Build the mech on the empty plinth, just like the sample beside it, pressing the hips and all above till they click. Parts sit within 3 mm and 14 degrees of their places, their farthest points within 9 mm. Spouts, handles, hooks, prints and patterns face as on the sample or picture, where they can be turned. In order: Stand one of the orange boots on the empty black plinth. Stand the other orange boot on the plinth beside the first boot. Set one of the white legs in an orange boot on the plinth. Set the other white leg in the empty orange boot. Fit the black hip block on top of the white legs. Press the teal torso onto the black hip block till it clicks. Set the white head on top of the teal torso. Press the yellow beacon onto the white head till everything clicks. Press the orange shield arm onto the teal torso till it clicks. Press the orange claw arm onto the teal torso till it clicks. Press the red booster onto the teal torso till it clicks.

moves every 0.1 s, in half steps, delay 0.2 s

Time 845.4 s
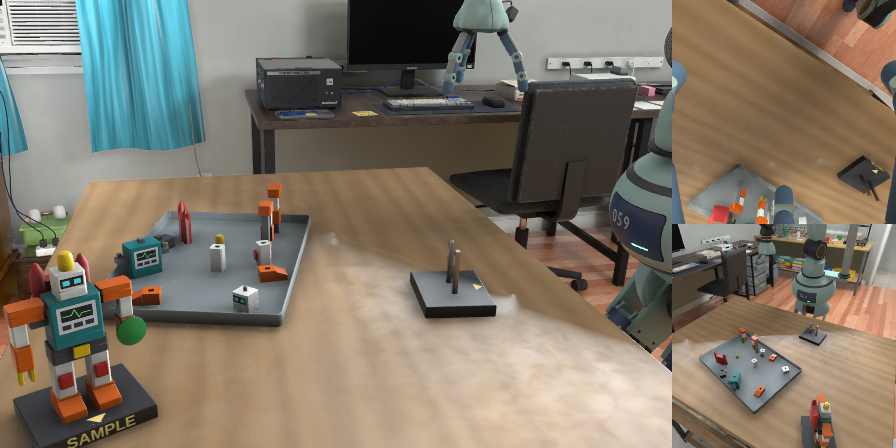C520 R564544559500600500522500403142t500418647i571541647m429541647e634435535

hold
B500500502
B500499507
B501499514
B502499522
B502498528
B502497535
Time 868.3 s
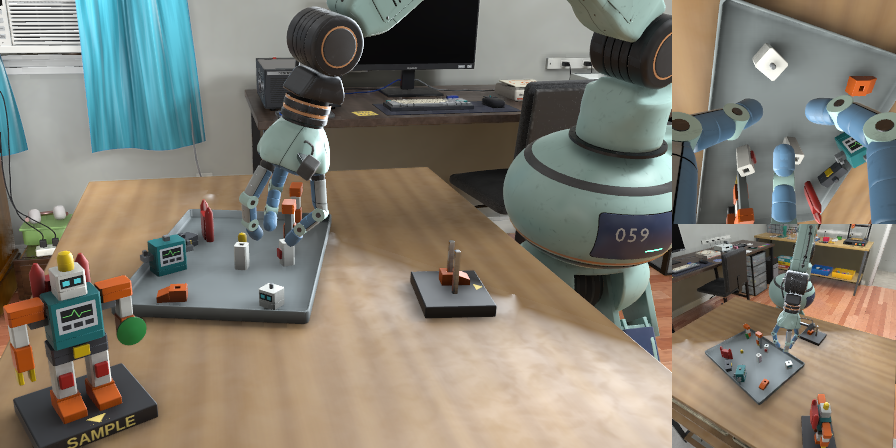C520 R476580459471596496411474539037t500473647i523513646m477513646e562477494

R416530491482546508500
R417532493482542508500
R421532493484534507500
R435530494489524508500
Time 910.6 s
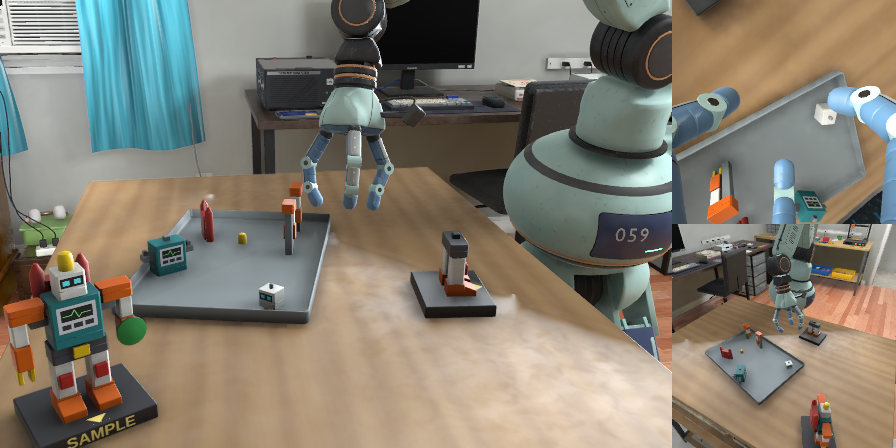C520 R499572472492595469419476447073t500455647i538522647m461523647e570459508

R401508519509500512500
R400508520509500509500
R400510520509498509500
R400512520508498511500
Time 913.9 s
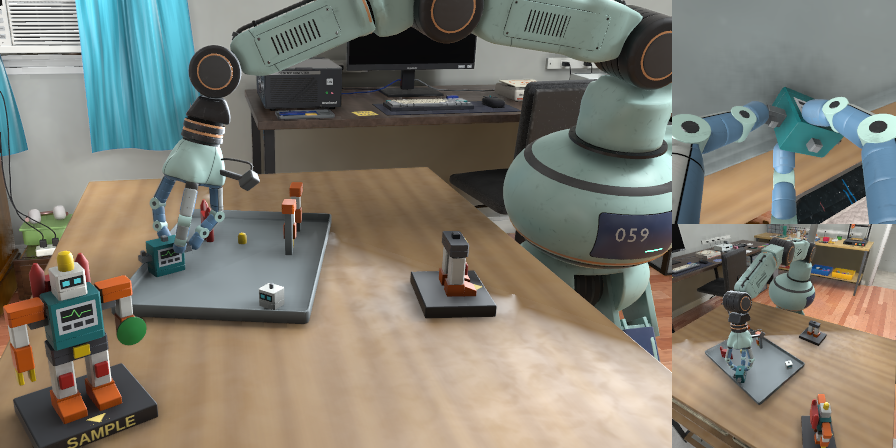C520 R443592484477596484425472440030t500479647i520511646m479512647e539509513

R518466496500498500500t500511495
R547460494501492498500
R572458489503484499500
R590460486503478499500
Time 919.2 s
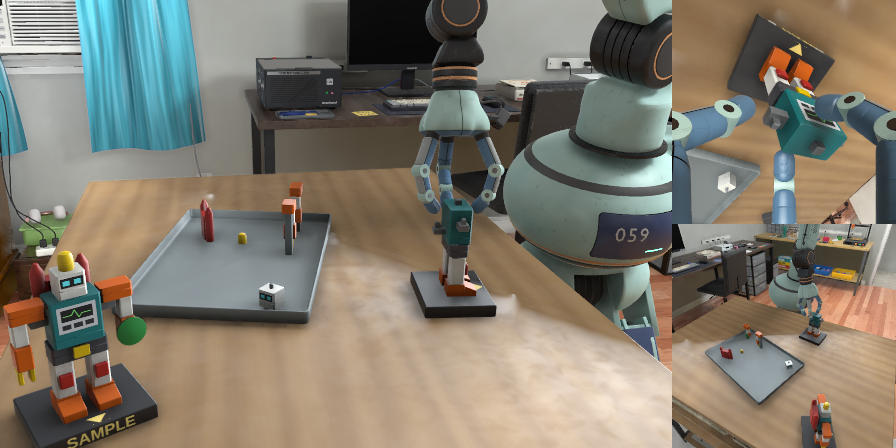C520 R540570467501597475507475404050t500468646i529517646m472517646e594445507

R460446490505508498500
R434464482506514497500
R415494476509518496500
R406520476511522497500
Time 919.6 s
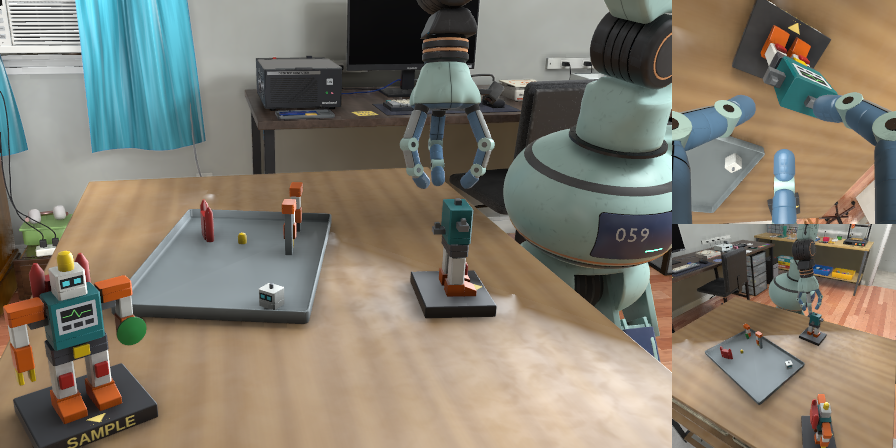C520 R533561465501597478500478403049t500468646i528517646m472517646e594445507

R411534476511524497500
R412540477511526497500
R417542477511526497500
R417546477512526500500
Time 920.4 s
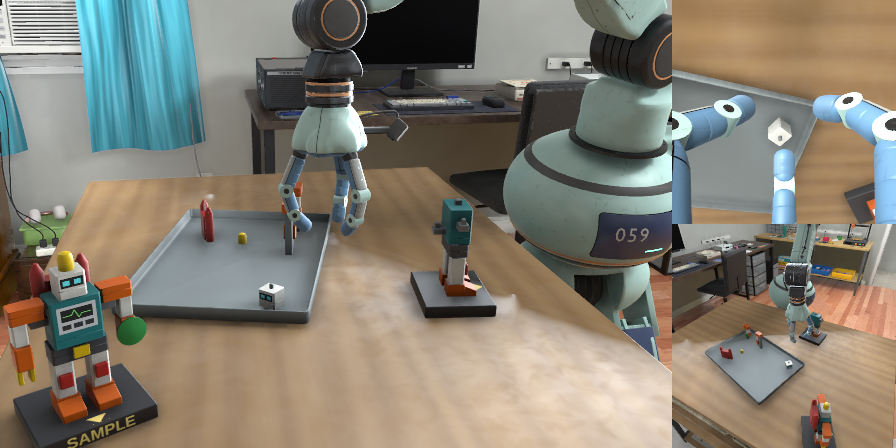C520 R494577456501600495464496407049t500468646i528517646m472517646e564475494

R434554482505516503500
R454546488504510502500
R474536493
R490520497499502502500
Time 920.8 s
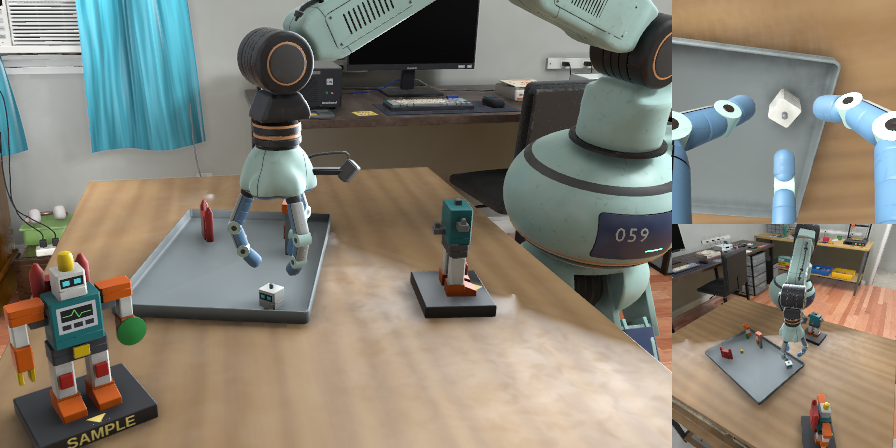C520 R481588453501600501454501411049t500468646i528517646m472517646e553497491

hold
hold
hold
hold
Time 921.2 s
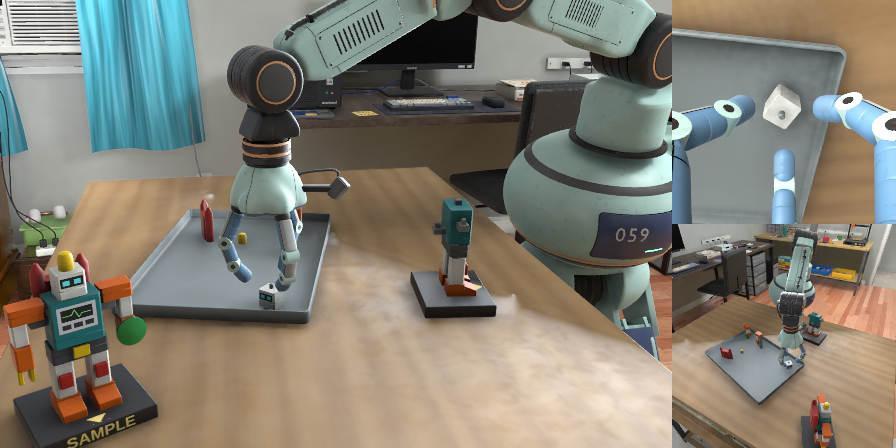C520 R480591452500600500453500412049t500468646i528517646m472517646e552500491

R498516499500508500500t500504500i497498500m504498500
R498530499500514500500
R498530499500510500500t500504500i497498500m504498500
R499522497t500504500i497498500m504497500
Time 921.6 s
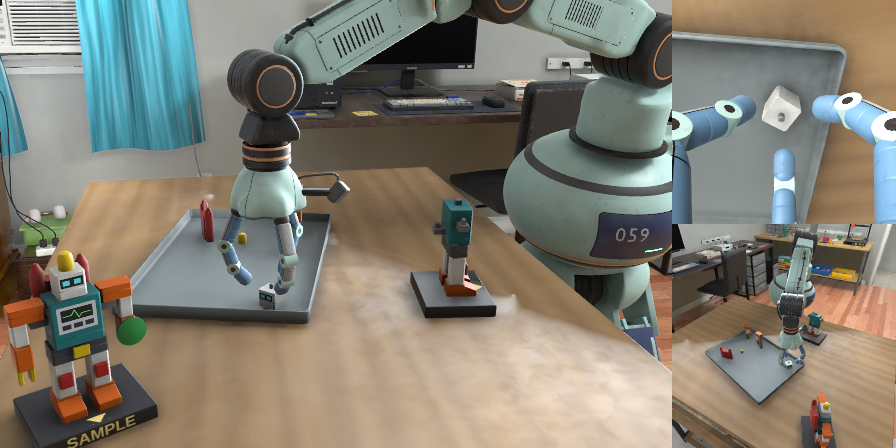C520 R479594452500600500448500415044t500470646i526515646m474515646e552502491

R501512498t500504500i497498500
Rt500504500i497498500m503497500
Rt500504500i497498500m504498500
Rt500504500i497498500m504498500
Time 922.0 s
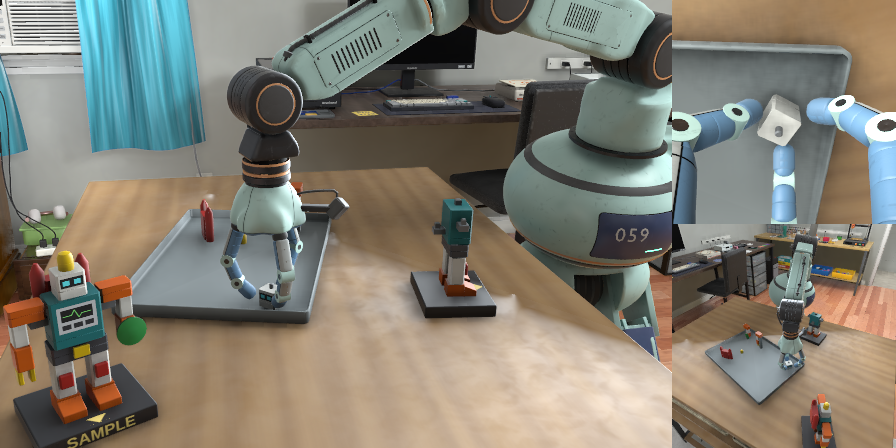C520 R479597452500600500447500415036t500475646i523513646m478513646e551504490

Rt500504500i497498500m504498500
Rt500504500i497498500m504498500
Rt500499500i497498500m499500500
Rt500501500i500500501m501499500
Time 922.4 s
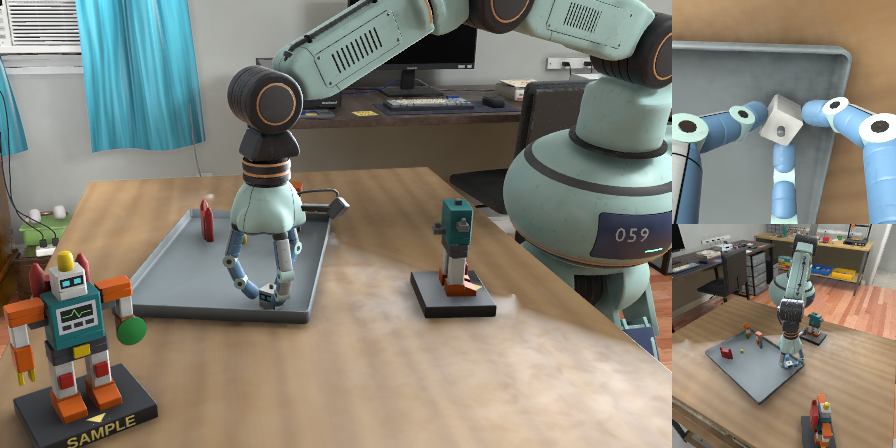C520 R479597452500600500447500415029t500478647i520512646m481511647e551504490

Rt500505498i494497498m507495497
Rt500510496i490495495m512493494
Ri490494495
hold
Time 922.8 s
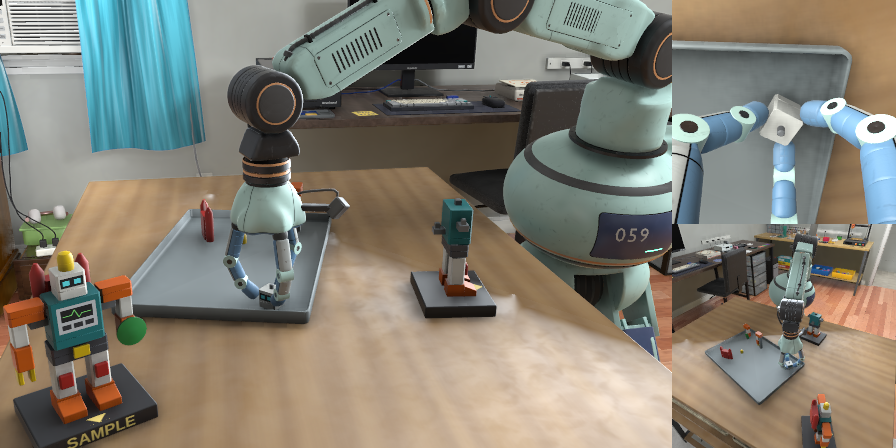C520 R479597452500600500447500415026t500479646i519511646m482511647e551504490

R502494501
R508480502m510494496
R521464503500492500500
R545454506500472500500
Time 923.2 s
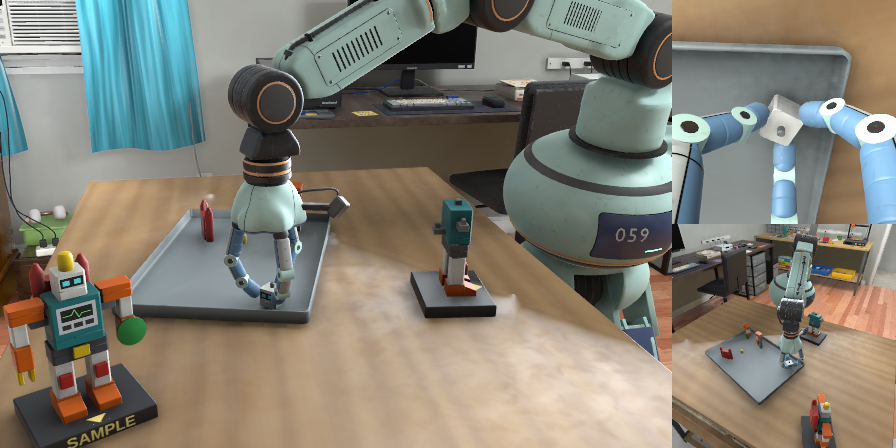C520 R480595452500600500447500415026t500479646i519510646m483511646e552501490

R561448509500452500500
R568448510501440498500t500509496i490494495m511493494
R566450509501430498500t500510496i488494494m512492494
R566452509501424498500t500511495i486493493m514491492
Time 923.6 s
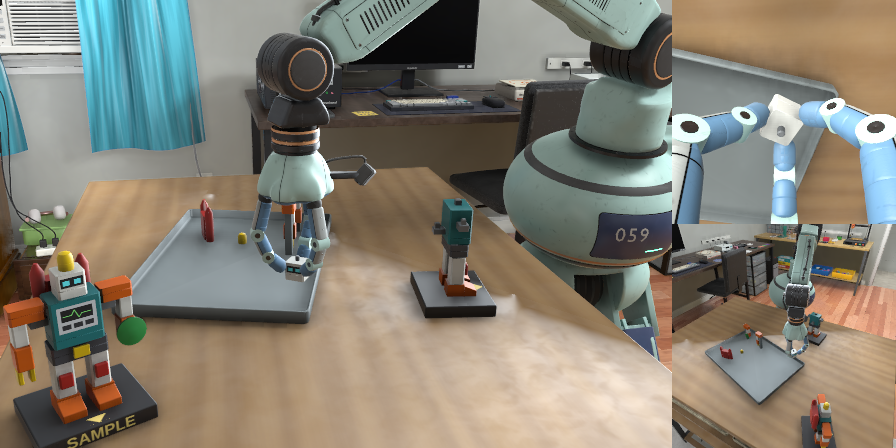C520 R492584454499600500476500403026t500480646i519510646m483511646e560483491

R564456508501422498500
R564458508501420498500
R561458509501420498500i487492493m514491493
R561458509501420498500
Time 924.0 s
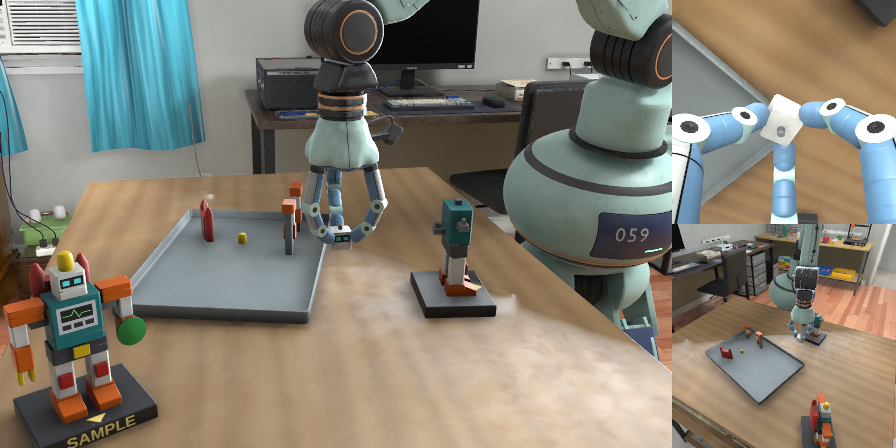C520 R506575456499600500534500406025t500480646i518511646m483510646e571468493

R561460509501420498500
R562460507501420498500
R564460508501420498500
R569460511501424498500
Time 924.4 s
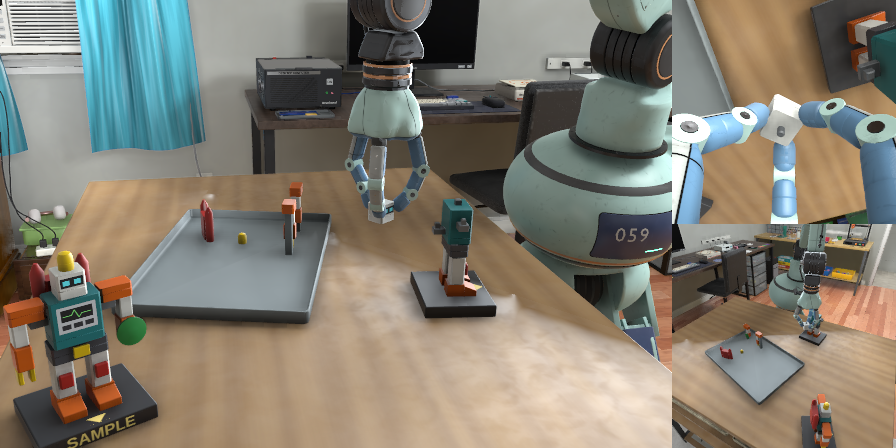C520 R519566457499600500581501442025t500480646i519510646m483510646e583457496

R572464510501428498500
R574472511501436498500
R568486510501450498500
R546508507501470498500i487493494m513492494
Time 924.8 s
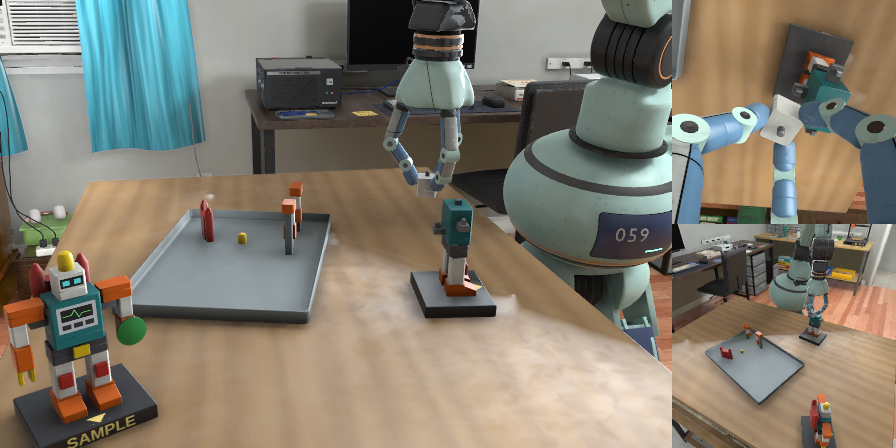C520 R535558460499600501600501492025t500480646i519510646m483510646e595448501

R526520503500484500500t500508497i491495496m509494496
R509514500
R502504501501500498500
hold
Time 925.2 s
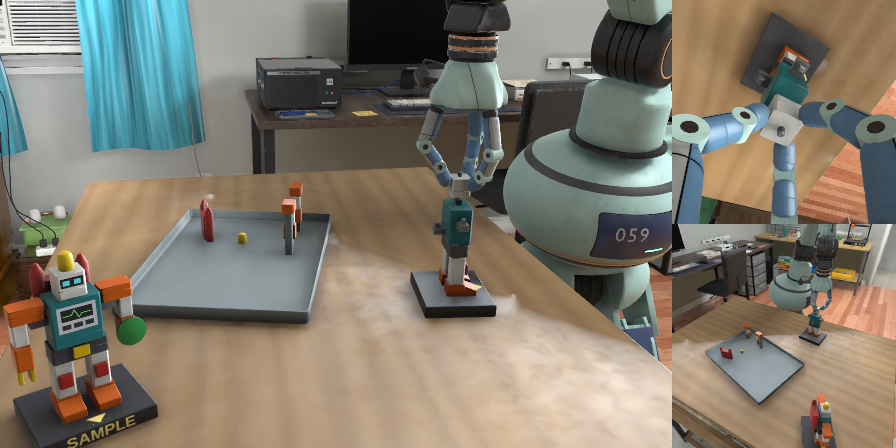C520 R542560460499600501600501507026t500480646i519511646m482510646e599446501

R498500499
R498502499498502499500
R500504500496504500500
R499506502495506502500
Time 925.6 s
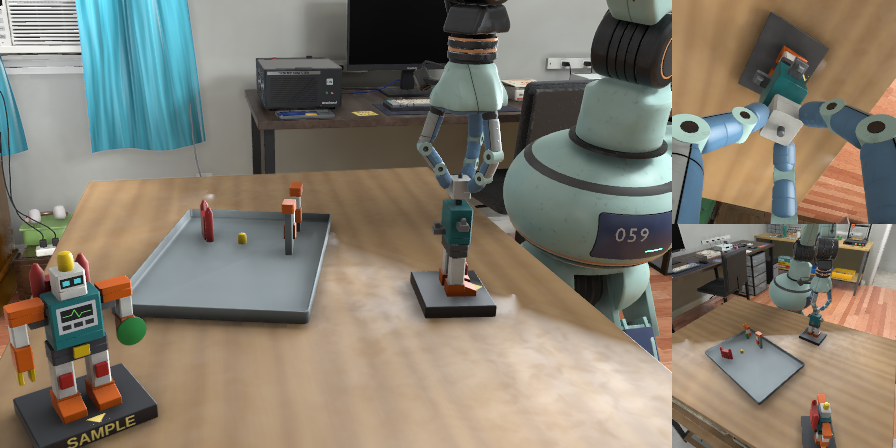C520 R542560460500600501600500507026t500479646i519511646m482510646e598446501

R499508502
R500510500
R501512498
R501512498
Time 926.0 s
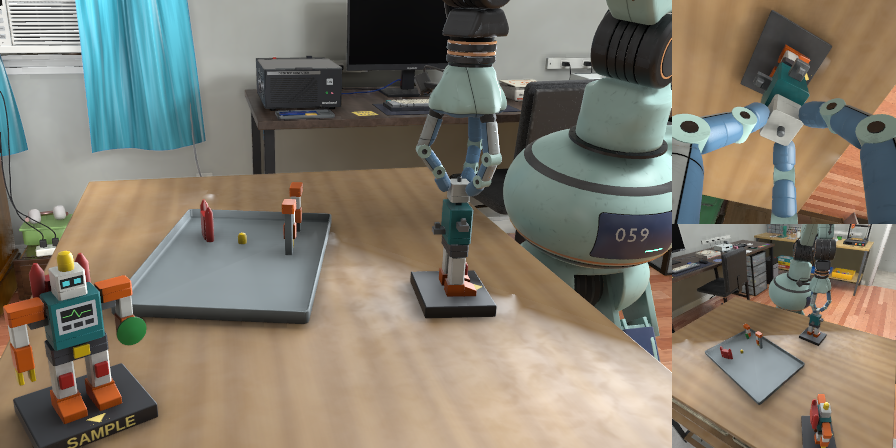C520 R542562461499600498600501504026t500479646i519511646m482510646e598446501

R500512500
R500514500t500509496i490494495m511493494
R500500500t500511496i487492494m513491493
Ri487492494
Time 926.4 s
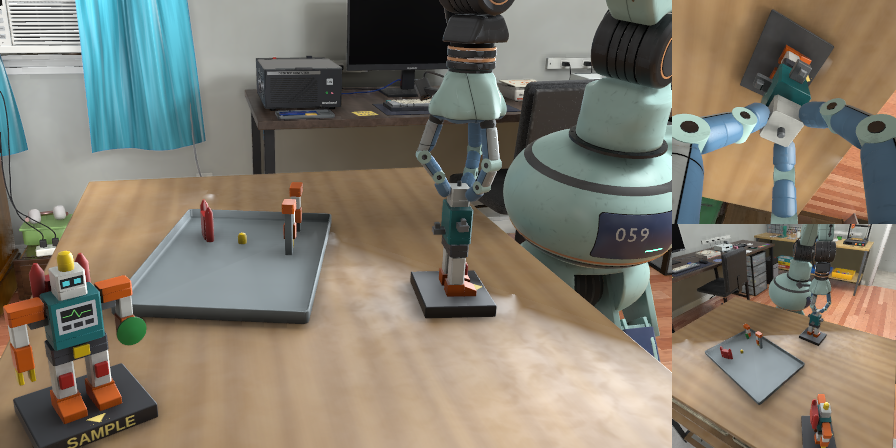C520 R542564460499600498600501504025t500480646i519511645m483510646e597447501

Rt500511495m513491493
hold
hold
hold
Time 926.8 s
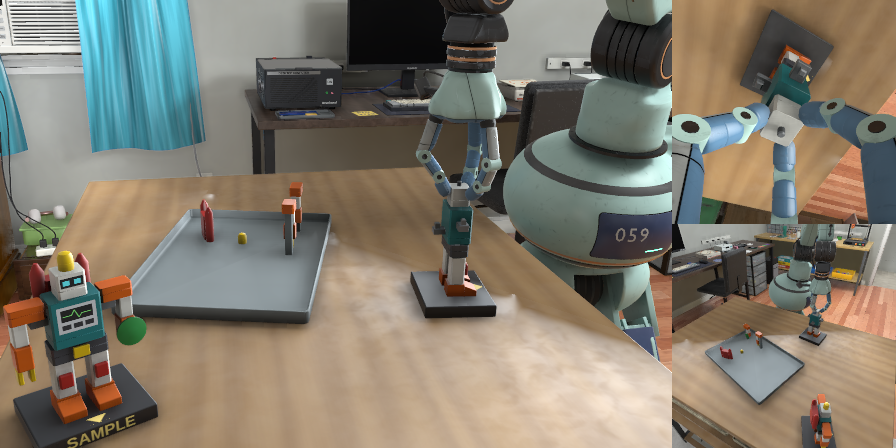C520 R542563460499600498600501504025t500480646i519510646m483510646e598447501

Rt500509496i488493494m511492494
Rt500504499i495497498m505497498
Rt500499500i501500500m499500500
Rt500497500i502501500m498501500
Rt500496500i504502500m496502500
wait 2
Rt500498500m498501500
